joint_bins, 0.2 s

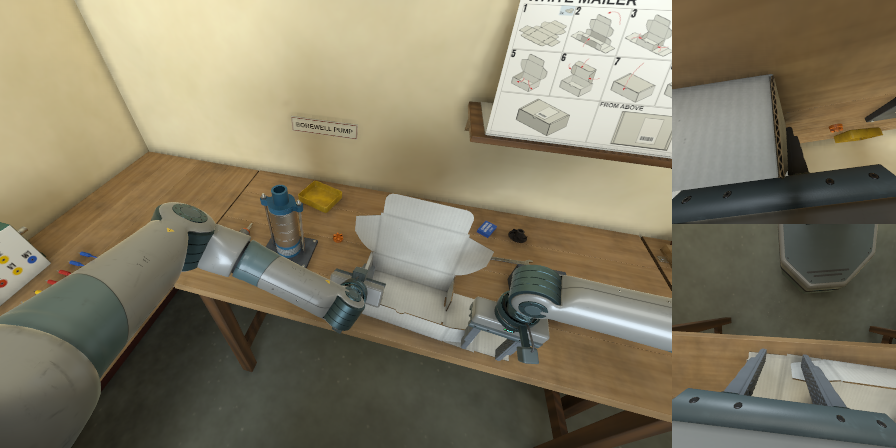R joints 61 55 -92 121 59 -77 82, 467 -279 37, 6 -1 -100, 21 98 1, 64. L joints 67 17 -117 100 -3 -70 109, 657 -5 30, 81 -18 -55, 22 98 0, 9. Torso joints 781. Base. Camera 130 11 729, 70 10 -71, 15 -99 0

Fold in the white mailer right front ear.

131 116 132 110 135 126 121 127 128 128 128 128 128 128 128 13 128 128 128 128
